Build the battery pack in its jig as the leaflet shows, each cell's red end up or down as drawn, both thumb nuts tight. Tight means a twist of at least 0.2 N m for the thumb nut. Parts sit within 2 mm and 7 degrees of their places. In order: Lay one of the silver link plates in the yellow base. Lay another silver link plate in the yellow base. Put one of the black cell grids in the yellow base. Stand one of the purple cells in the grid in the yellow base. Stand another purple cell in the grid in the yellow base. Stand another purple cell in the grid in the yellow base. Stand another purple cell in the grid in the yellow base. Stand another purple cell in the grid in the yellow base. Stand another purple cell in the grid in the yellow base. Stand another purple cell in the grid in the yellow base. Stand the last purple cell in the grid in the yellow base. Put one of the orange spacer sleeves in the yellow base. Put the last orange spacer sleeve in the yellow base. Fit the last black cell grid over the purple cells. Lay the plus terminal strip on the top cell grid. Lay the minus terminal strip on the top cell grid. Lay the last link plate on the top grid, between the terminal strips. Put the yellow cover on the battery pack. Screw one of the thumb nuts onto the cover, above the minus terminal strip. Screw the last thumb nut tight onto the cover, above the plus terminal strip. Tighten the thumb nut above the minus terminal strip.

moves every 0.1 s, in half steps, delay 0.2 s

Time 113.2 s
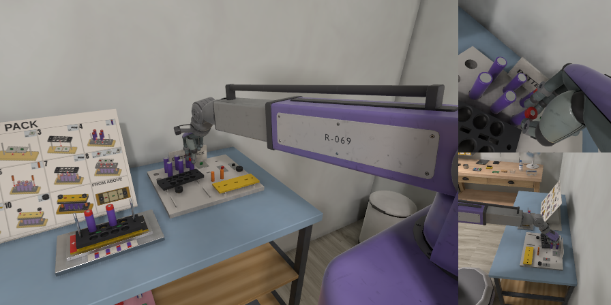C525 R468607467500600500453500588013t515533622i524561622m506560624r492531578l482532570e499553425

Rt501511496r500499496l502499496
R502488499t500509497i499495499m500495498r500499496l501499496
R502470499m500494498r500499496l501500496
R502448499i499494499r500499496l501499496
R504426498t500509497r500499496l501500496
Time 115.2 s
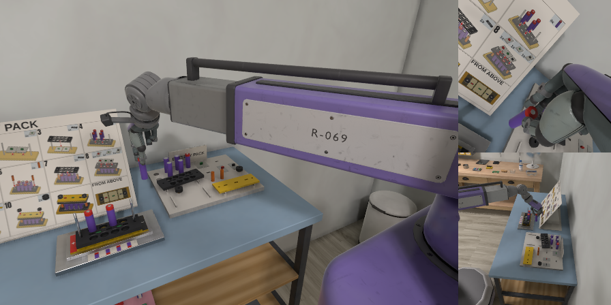C525 R439582411500600500453500588011t515535622i524560622m507560623r492529565l484531556e478531376

R452488399
R451492401
R452500403
R458512414
R469528435
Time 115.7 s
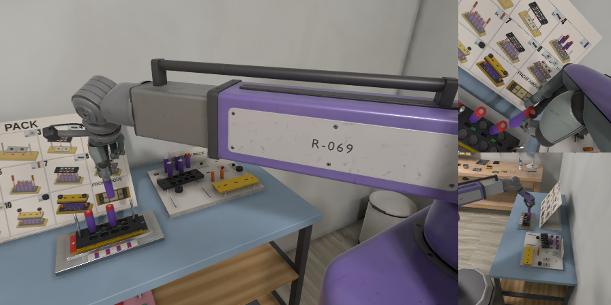C525 R426580385500600500453500588011t515535622i524560622m507560623r492529565l484531556e466530354

R483546461
R494566485
R501566497
R503554501
R503532501
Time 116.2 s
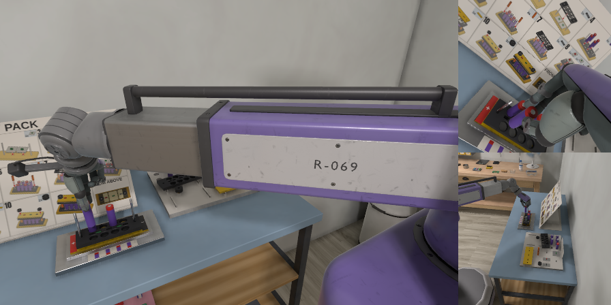C525 R421594376500600500453500588011t515535622i524560622m507560623r492529565l484531556e462541347

R503514501
hold
hold
hold
R502498499499500503500
R504500500499500507500
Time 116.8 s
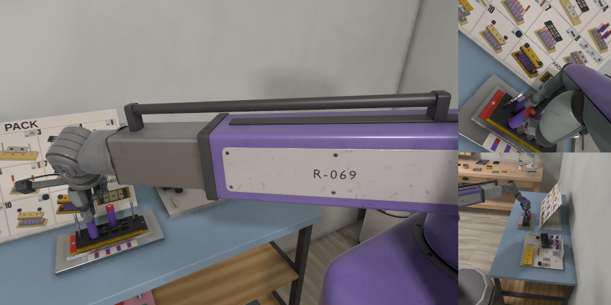C525 R421598376500600500453500588011t515535622i524560622m507560623r492529565l484531556e462545347

R504502500499500510500
R503506501
R503508501
R503510501
R503508501
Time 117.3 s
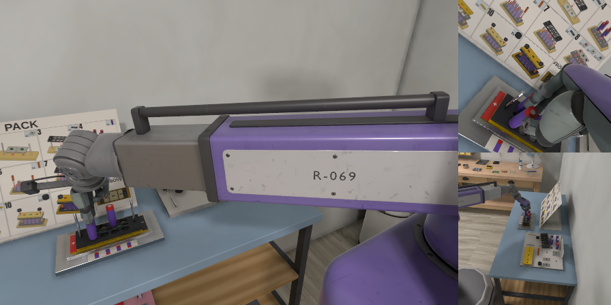C525 R421600376495600499453499588011t515535622i524560622m507560623r492529565l484531556e465547347

R502508499
R502506499
hold
hold
R503500501500498500500t501510497i499496499m499495498
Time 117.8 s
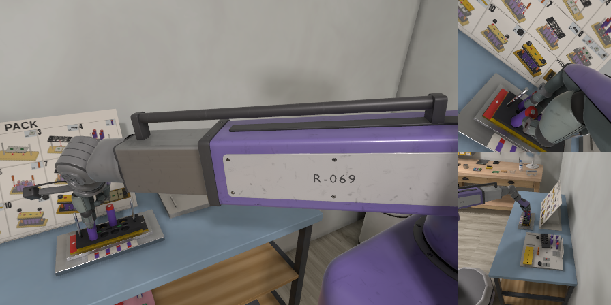C525 R421602376495600499452499588011t515535622i524560622m507560623r492529565l484531556e465549347

Rt500503499i500499500m500498499r500500499
Rt500499500i500501500m500501500r499500500
R501496502r499500500
R501482502500498500500t500499500i500501500m500501500r500500499
R502464504500500500500i500501500m500501500r500500499
R510452518500504500500t500497500i500503501m500503500
R517454536500510500500m500503500
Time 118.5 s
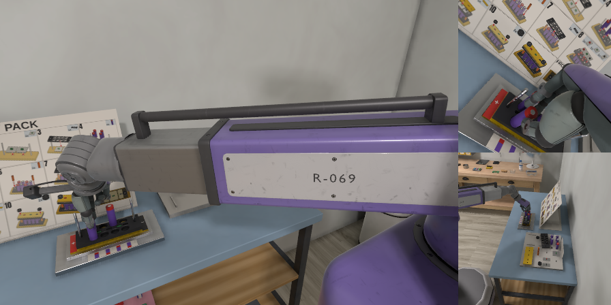C525 R421599376496600499451499587015t515533622i524562623m506562623r492529565l484531556e465546347

R528466564500516500500r500500503l500499503
R538478586500522500500l499500508
R544490601501526497500r499502509l499500507
R546498605501526497500l499502510
R544502606502526499500r499501505
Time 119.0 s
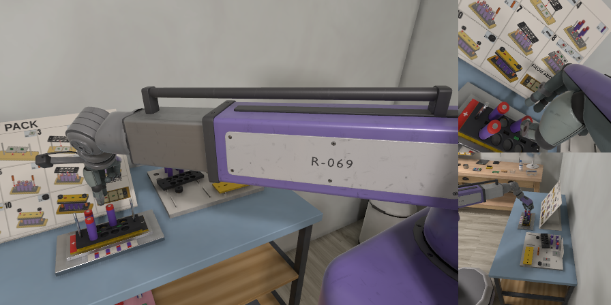C525 R428591390496600499463499593020t514530622i524565623m506565623r492529568l483530561e468540360

R546502605502528499500r500501503
R545502603501528497500r500501503
R543502604501526497500l500501502
R543502604502526499500l500501502
R545502603502526499500
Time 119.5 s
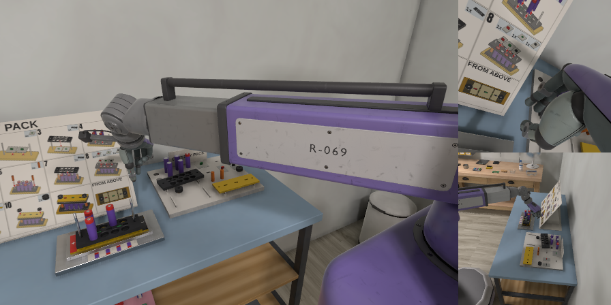C525 R440592421497600500488500599020t514530622i524565623m506565623r491531577l482532569e470540381

R545502603501526497500
R544502601501526497500
R544502601500526500500
R545502603500528500500
R545502603501528497500
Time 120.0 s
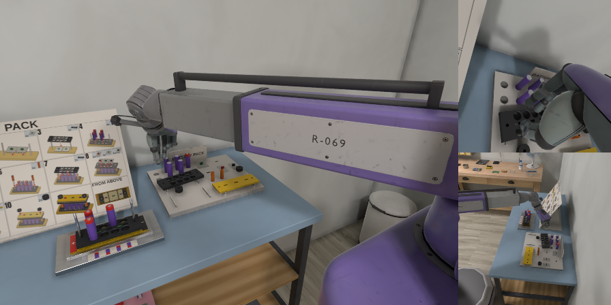C525 R450593445499600500509500600020t514530622i524565623m506565623r491531578l482533570e472541404

R543506600501526497500
R541516596502524499500
R537528585502520499500
R525532555502514499500
R513530527
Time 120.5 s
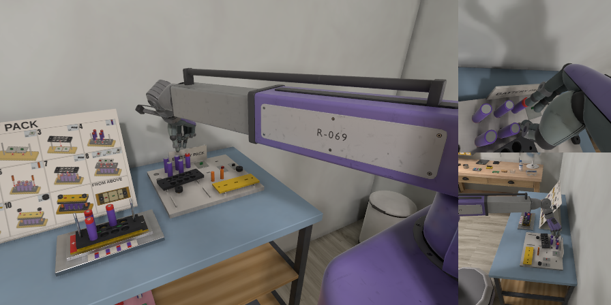C525 R460596471500600500532500595020t514530622i524565623m506565623r491531578l482533570e473545427

R507518508500502500500
hold
hold
hold
R502504499
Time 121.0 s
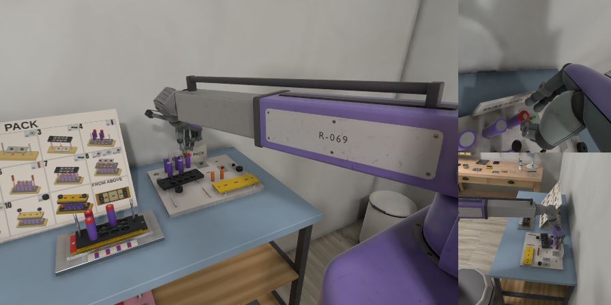C525 R463602476500600499536501593020t514530622i524565623m506565623r491531578l482533570e473549431

R502512499
R502516499503502501500
R502518499
R504516498500500500500
R504512498
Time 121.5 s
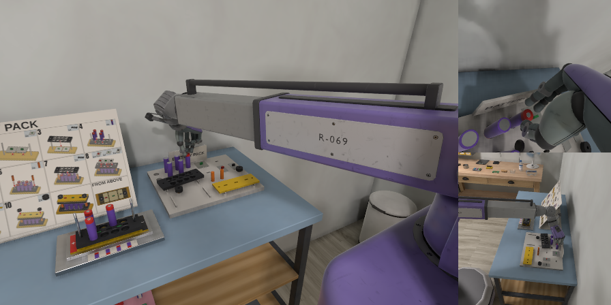C525 R462605476500600501537499593020t514530622i524565623m506565623r491531578l482533570e473552430

hold
R502500499
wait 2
Rt501504500i500495499m500496500
Rt501505500i500493499m500495500
Rt500505500m500495500
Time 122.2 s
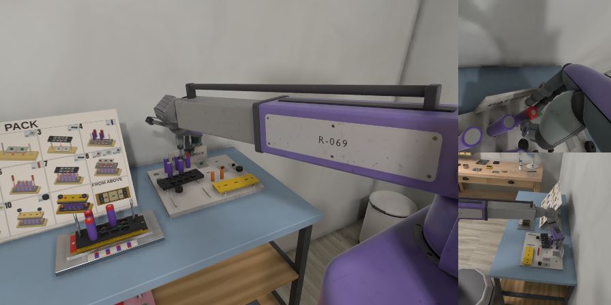C525 R462607476500600500537500593019t515531622i524564623m506564623r491531578l482533570e473553431

Rt500500499i500498500m500494500
Rt500504498i499501500m500498499
Rt501510497i499498500m499496498r500499497l501499498
Rt502513496i499497499r500499496l502499496
Rt501511497m500495498r500499496
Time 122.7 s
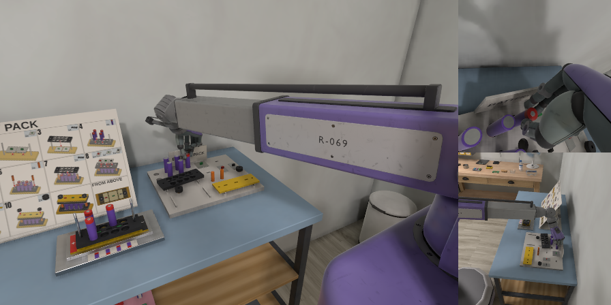C525 R462607476500600500537500593012t515533622i524560622m506560623r491531578l482532570e473553431

R504488498i499494499m500493498r500499496l502500496
R504472498m500493497r500499496l501499496
R502450499r500499496
R502432499r500499496l501499496
R500424491500498500500t501511496i499496499r500499496l501500496
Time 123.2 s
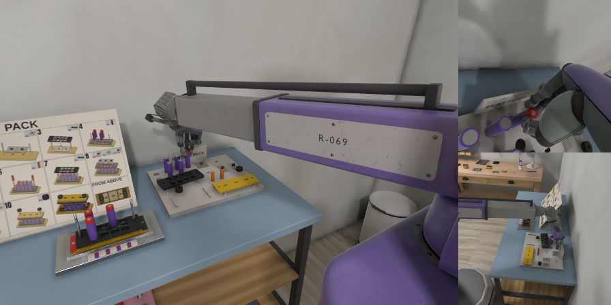C525 R462602476500600500537500593011t515534622i524559622m506560623r492530572l483531563e473549430

R495432473500492500500
R487448446500486500500r500499496l500500498
R478462421500480500500
R471472404500474500500t500512496r500500496l500500498
R470482398500472500500i499495499
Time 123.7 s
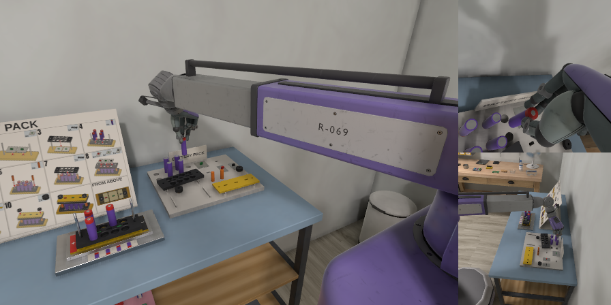C525 R459587466500600500528500596011t515534622i523559622m506560623r492528567l483530558e473536420

R471486395500472500500t501514495m500493497r500500497
R469488396498474501500t501515495i499494499m500492497r500500497
R468488395498472501500
R469488396498472501500r500501498
R471488395498472501500m499491496
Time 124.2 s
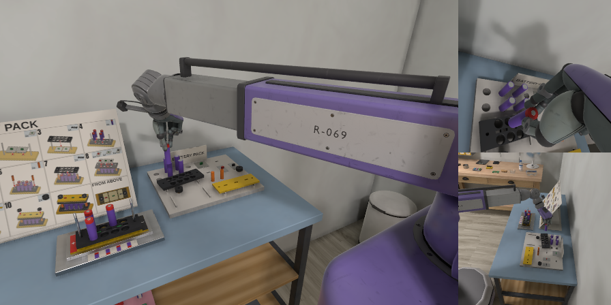C525 R450584439500600501503499600010t515534622i523559622m507560623r492528564l483531556e474534396

R470488398498472501500
R469488396498472501500
R468488395498472501500
R471490395498472501500
R470490398500472500500
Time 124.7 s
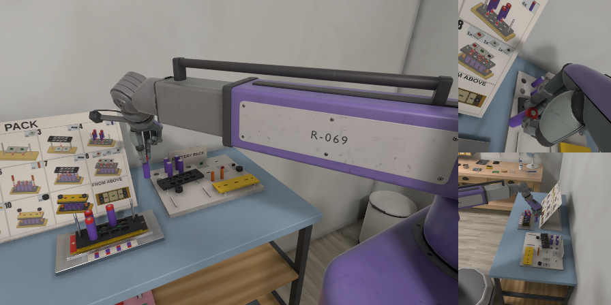C525 R442581412500600500478500598010t515534622i524559622m506560623r492529564l483531556e474531373

R469494396500472500500
R470500398498474501500
R477514415498478501500
R482528437498484501500
R490548465498490501500
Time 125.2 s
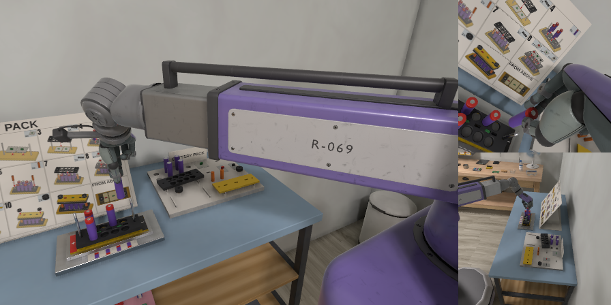C525 R434582386500600501456499590010t515534622i524559622m506560623r492529564l483531556e473532354

R497564486
R501566497
R503552501
R503530501
R503514501
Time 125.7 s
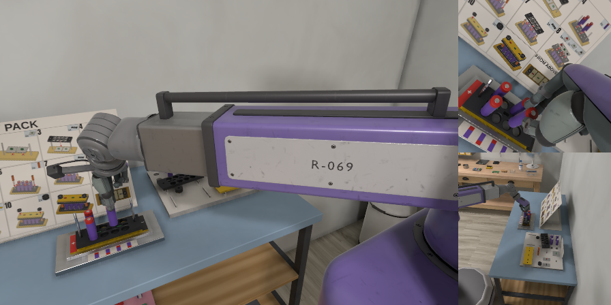C525 R432596381500600500452500588010t515534622i524559622m506560623r492529564l483531556e473543351

hold
hold
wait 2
R500500500497500499500
R499502498
R500506500
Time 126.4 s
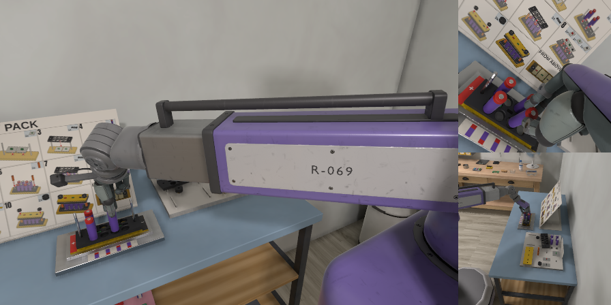C525 R432598381500600500452500588010t515534622i524559622m506560623r492529564l483531556e472545351

R502508499
R503510501
R502508499
R503508501
R503506501
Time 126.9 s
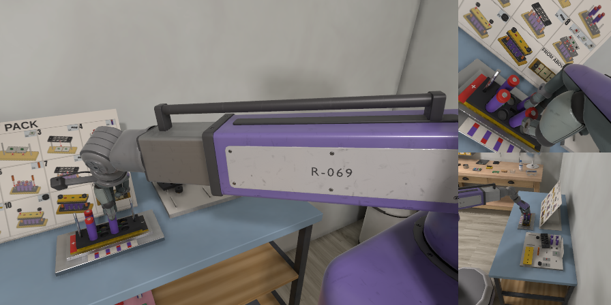C525 R432601381500600499452501588010t515534622i524559622m506560623r492529564l483531556e472547351

hold
R502500499
hold
hold
R503500501500498500500t501507497i500497499m500496498r500500499
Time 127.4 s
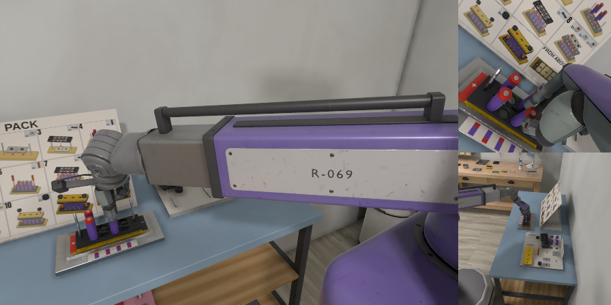C525 R432602381500600499452501588010t515534622i524559622m506560623r492529564l483531556e472548351

Rt501500500i500501500m501500500r500500501
Rt500499500m500501500r499500500
R500496500r500500499
R502482499t500499500i500501500m499501500r500500499
R503464501t500499500i500501500m500501500
R503446505t500496500i500504501m500504500
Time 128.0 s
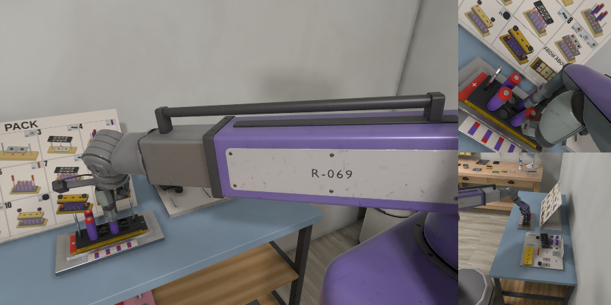C525 R432601381500600499452501588014t515532622i524560622m506562623r492529565l483531556e472547351

R506440515t500497500r500500501
R513450541t500498500r499501505l499500505
R519466569r499501506l500499507
R523484592t500501500l499501509
R524498603r500500506l500501505
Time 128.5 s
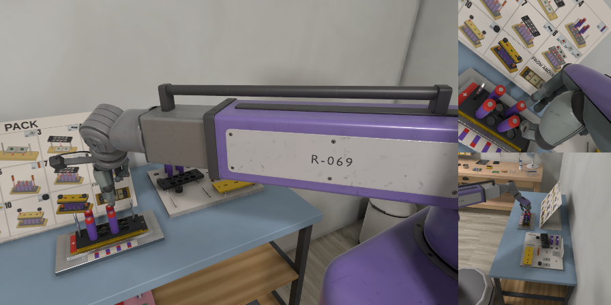C525 R433589387500600499452501588021t515529622i524565623m506565623r492529567l483530559e474537358

R528506610r500500505l500501503
R529508607l500501502
R529508607r500502504l500501506
R529508607
R528508610503502501500l500501504
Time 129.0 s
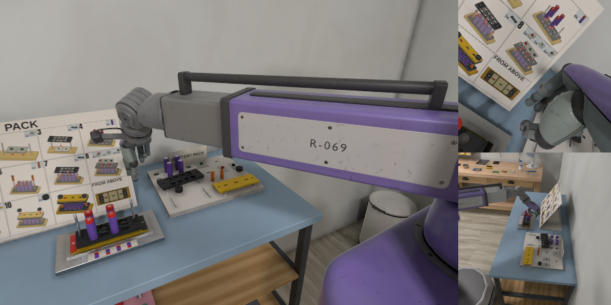C525 R439590414500600498451501587020t515530622i524565623m506566623r492530575l482531566e478538381

R529510607
R529512607
R529514607
R527522599
R523532583
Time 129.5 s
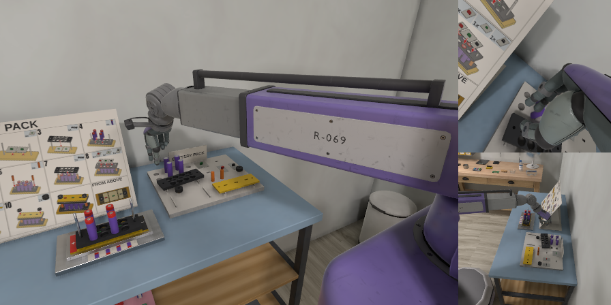C525 R446593442500600499452501588020t515530622i524565623m506566623r492532578l482532570e482541406

R515536553
R510532527
R505520509
hold
hold
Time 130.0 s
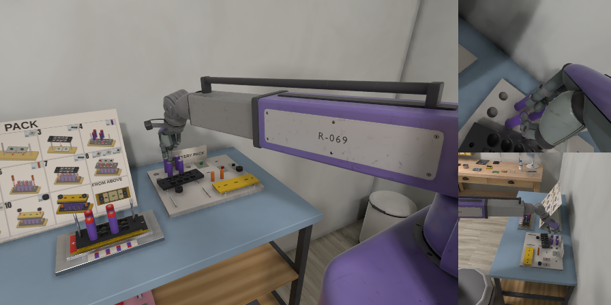C525 R450601458500600499452501588020t515530622i524565623m506566623r492532578l482532570e484548417

hold
R504504498
R504510498
R504516498
R504520498
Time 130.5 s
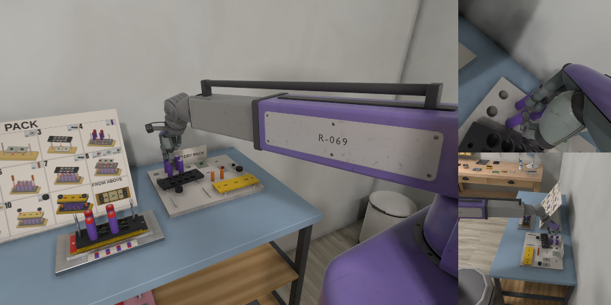C525 R450603458500600500452500588020t515530622i524565623m506566623r492532578l482532570e484549417

R504518498
R502512499
hold
hold
hold
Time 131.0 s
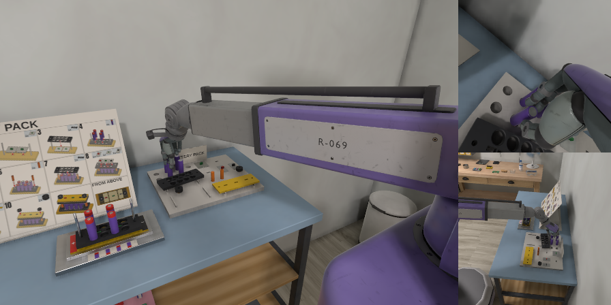C525 R450607458500600500452500588020t515530622i524565623m506566623r492532578l482532570e484553417

Rt500504500i500495499m500496500
Rt500506500i500493499m500494500
Rm500494500
Rt500500499i500502501m500494500
Rt501504498i499500500m500498499
Rt501510496i499497499m500496497r500499497l501500498
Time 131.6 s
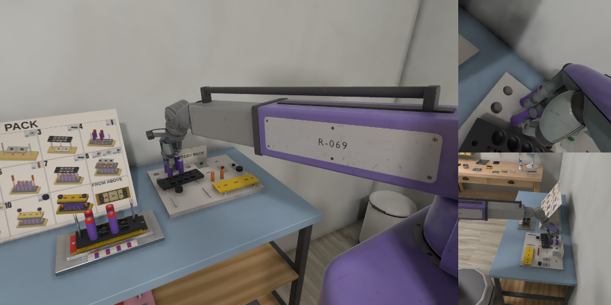C525 R450607458500600500452500588013t515533623i524560622m506561624r492532578l482532570e484553417

Rt501513496i499495499m500496497r500499496l501499496
Rt501510497i500496499r500499496l502499496
R502486499t501510497i499496499m500494498r500499496l502499496
R502468499i499495499r500499496l502500496
R500450491r500499496l501499496
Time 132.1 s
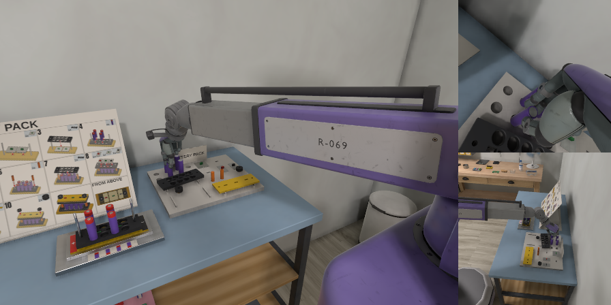C525 R450606458500600500452500588011t515535622i524561623m507561623r492530575l483531566e484552417

R496438475r500499496l501499496
R484438450r500499496l500499496
R473444421r500499496
R466454404t500511496r500499496
R464464397t501512496i499495499m499493497r500499496l500501498
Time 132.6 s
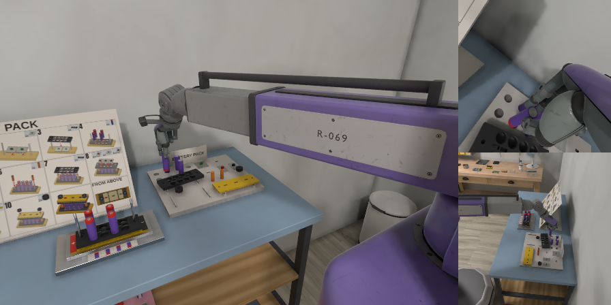C525 R446592445500600500452500588011t515534622i523560622m507560623r492529569l484530559e482541408

R462468393t501514495i499494499m499492497r500500496
R462470393
R461470391r500500497
R462470393r499500497
R462470393
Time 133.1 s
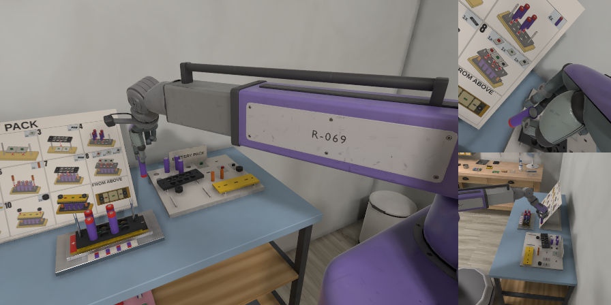C525 R436585421500600500452500588011t515535622i523560622m506560623r492528565l483531557e474534384

R461470394
R463478397
R463486399
R471504418
R480526443
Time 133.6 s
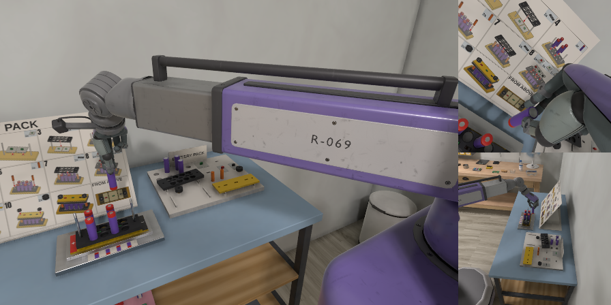C525 R425579391500600500452500588011t515535622i523560622m506560623r492528564l483531557e466529361

R491552471
R499574489t501513496m500493497r500501498
R501576497t500510497i500497499m500495498
R503560501t500511496i499496499m500494497
R503536501t501513495i499495499m499493497
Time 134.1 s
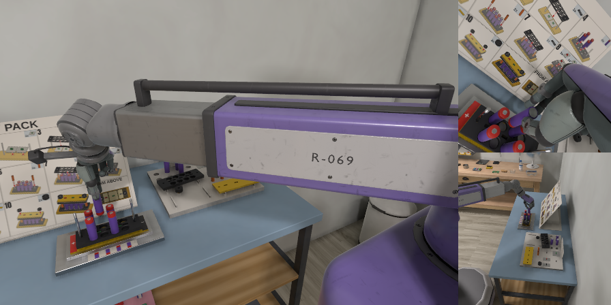C525 R423593385500600500452500588011t515534622i524560622m506560623r492529564l483531557e463541355

R503514501t501514494i499494498m499492496
Rt500509497i500496499m500494498l501500500
hold
Ri499496499
R502498499501500502500
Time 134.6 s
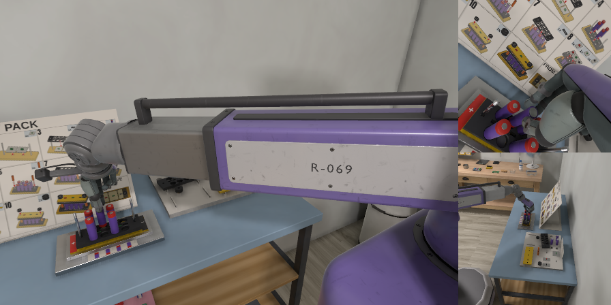C525 R423598386500600500452500588011t515535622i524561622m506561623r492529564l483531556e463545355

R502500499503500501500
R502502499
R503506501
R503508501
R503508501
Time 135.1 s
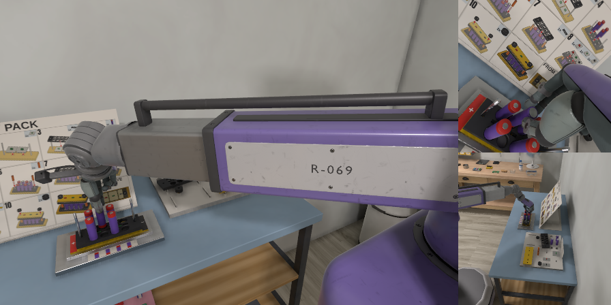C525 R423599385500600501452499588011t515534622i524560622m507560623r492529564l483531556e463546355

R502508499
R502508499
R502506499
R503502501
R503500501
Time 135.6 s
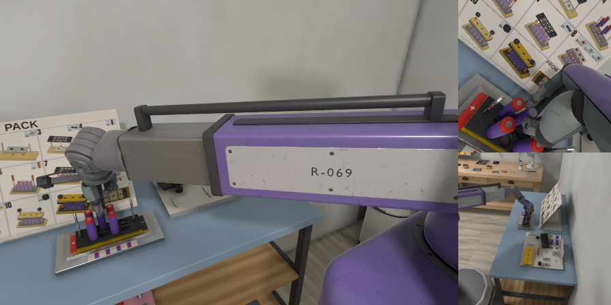C525 R423602385500600501452499588011t515534622i524560622m507560623r492529564l483531556e463548355

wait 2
Rt501505499i500498500m500497499r500500499
R503500501501498502500t500499500i500499500m500500501r500500501l500500501
Ri500501500m500501500r499500500l499500500
R503496501500498500500r500500499l500500499
R500480500t500499500i500501500m500501499r500500499l501500500
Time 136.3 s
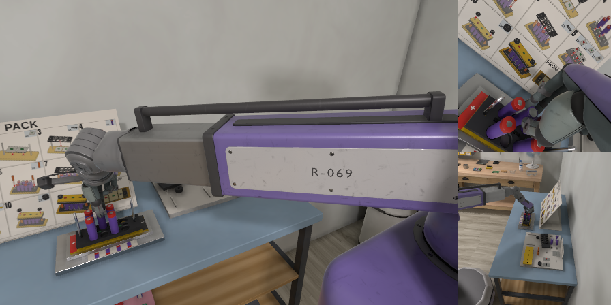C525 R423602386499600501452499587013t515533622i524561623m507561624r492529564l483531556e464549355

R503462501i500502500m500502500l501500500
R507448510t500498500i500503500m500503500
R514446526t500498500i500503500m500503500r500500502l500500502
R527458554r499501507l500500505
R539474581r499501505l500500510
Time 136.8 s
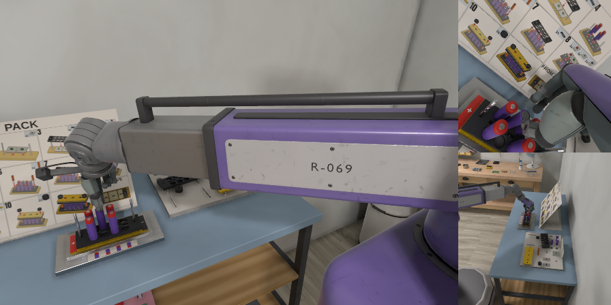C525 R423594387500600501451499587018t515531622i524564623m507564624r492529564l483531556e465541357

R548490597r499502510l500500506
R549500603500502500500l500501508
R550504605r500500505
R550506605r500501503l500502506
R552506604l500501502
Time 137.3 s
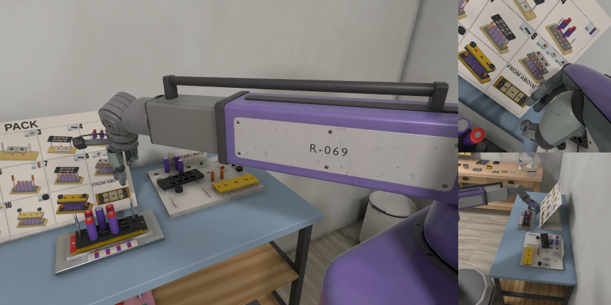C525 R434590409500600500452499587020t514530622i524565623m507565623r491531575l482531566e474539377

R551506602l500501502
R552504604l500500502
R552506604500502500500
R551506602
R551510602
